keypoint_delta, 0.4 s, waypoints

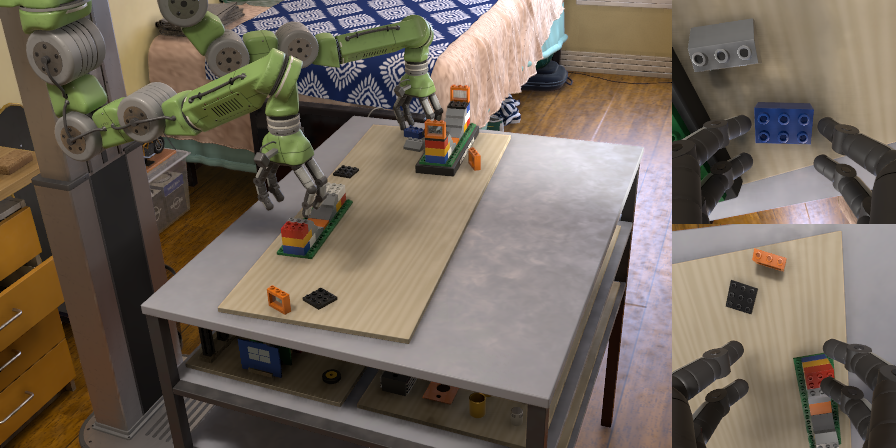R -135 742 1449, 0 100 0, -87 0 49, 66, tips 19 -41 147, 18 41 147, -18 40 146, -18 -41 146. L 155 888 2132, 0 100 0, -75 0 66, 55, tips 19 35 146, 18 -35 147, -18 -35 147, -18 35 147. Base. Camera 923, -3 48 88, 100 7 0

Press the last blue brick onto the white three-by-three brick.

R500500500504500497496500502t500500500i500500500m500500500r500501501 L500502500504500495495500503t500495500i500506500m500506500r500494500 B500500500
